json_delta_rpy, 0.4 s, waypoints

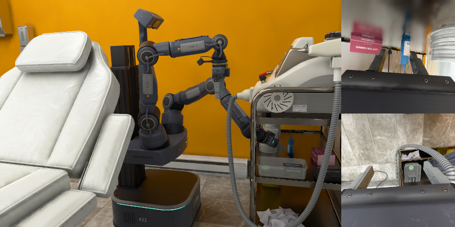R 424 -235 847, 0 0 -100, 0 100 0, 110. L 695 66 514, 68 51 -53, -60 80 0, 52. Camera 632 -1536 1050, -32 92 -21, 95 31 -5

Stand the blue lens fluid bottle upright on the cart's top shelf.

{"right": {"position": {"x": 0.2, "y": -0.4, "z": -49.9}, "rotation": {"roll": 0.0, "pitch": -0.1, "yaw": 0.0}}, "left": {"position": {"x": 0.2, "y": 0.0, "z": 0.0}, "rotation": {"roll": 0.0, "pitch": 0.0, "yaw": 0.1}}}
